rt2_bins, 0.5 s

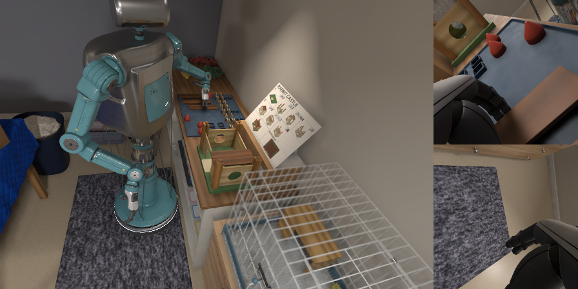R 156 -361 732, -53 -18 -83, 74 -57 -35, 96, tips 15 -12 123, 21 106 124, 4 106 125. L 125 592 823, 0 0 -100, -58 81 0, 50, tips 15 -14 124, 21 -79 125, 4 -79 125. Base. Camera 678 -838 1774, -20 73 -65, 91 38 15

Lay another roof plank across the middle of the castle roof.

0 128 128 128 128 128 128 0 128 128 128 128 128 128 128 128 128 128 128 128 128 128 128 171 131 100 120 128 146 124 128 138 125 128 128 128
